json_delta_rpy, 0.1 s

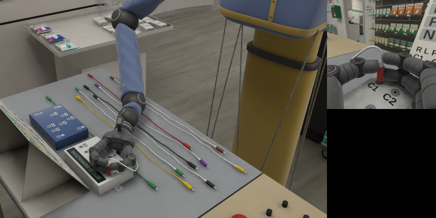R 843 -66 75, 84 54 -3, 54 -84 -1, 3, tips 0 -14 157, 15 10 160, -15 12 160. Base. Camera 1382 607 836, -64 -55 -54, -67 75 3

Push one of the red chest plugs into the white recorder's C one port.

{"arm": {"position": {"x": 0.8, "y": -0.7, "z": -2.6}, "grip": 0.00}}
